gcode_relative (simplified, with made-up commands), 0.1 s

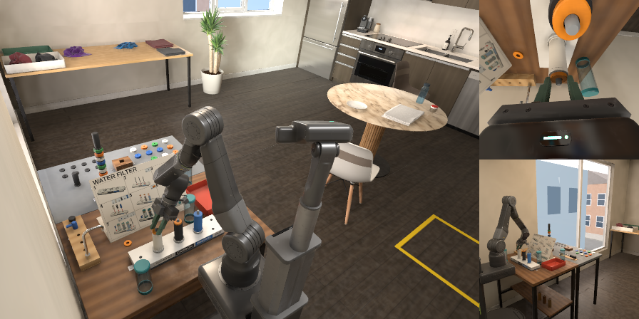R 382 208 165, -13 53 -84, -97 -24 0, 32. Base. Camera -510 480 1141, 66 -50 -56, -55 -83 8

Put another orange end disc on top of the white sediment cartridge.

G91 G1 X0.0 Y0.0 Z0.0 A0.0 B0.0 C0.0 S44.1
